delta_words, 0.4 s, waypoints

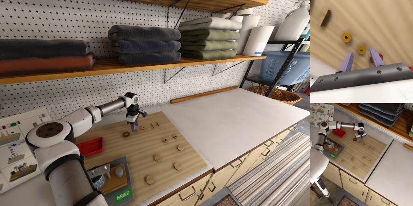R -135 505 526, 0 100 0, -19 0 -98, 50. Base. Camera 558, 0 51 86, 100 0 0

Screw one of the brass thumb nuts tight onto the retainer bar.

R down 27 tipaway 0 B500500500
